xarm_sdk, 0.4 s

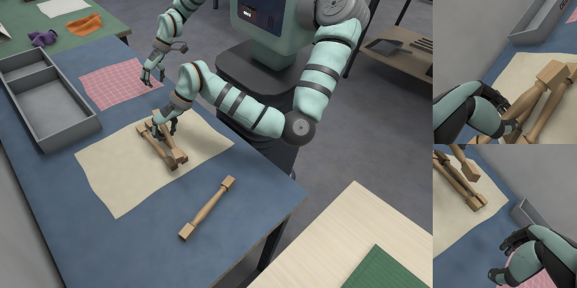R 359 -219 71, 0 0 -100, 100 -1 0, 34, tips 13 16 104, 18 63 105, 3 63 105. L 482 44 89, -1 0 -100, -98 22 1, 14, tips 13 -25 104, 17 -51 105, 3 -52 105. Base. Camera 725 559 679, -42 -50 -75, -76 65 0
right.set_servo_cartesian([359.1, -219.5, 71.3, 179.8, 0.0, 89.4])
right.set_gripper_position(359)
right.move_thumb(12.6, 16.1, 104.3)
right.move_index(18.0, 62.7, 104.9)
right.move_middle(3.0, 62.6, 105.1)
left.set_servo_cartesian([481.7, 44.0, 89.0, 179.6, 0.1, -102.8])
left.set_gripper_position(151)
left.move_thumb(12.5, -24.8, 104.0)
left.move_index(17.4, -51.4, 105.2)
left.move_middle(3.3, -52.1, 104.7)
base.move(0.0, 0.0, 0.0)

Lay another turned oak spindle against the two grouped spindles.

right.set_servo_cartesian([358.9, -219.9, 70.9, 179.8, 0.1, 89.4])
right.set_gripper_position(363)
right.move_thumb(12.7, 15.6, 104.3)
right.move_index(18.0, 62.8, 104.9)
right.move_middle(3.1, 62.7, 105.1)
left.set_servo_cartesian([471.9, 5.0, 81.6, 179.9, -0.2, -91.2])
left.set_gripper_position(0)
left.move_thumb(14.6, -39.7, 99.4)
left.move_index(17.1, -41.6, 101.9)
left.move_middle(3.5, -48.9, 103.3)
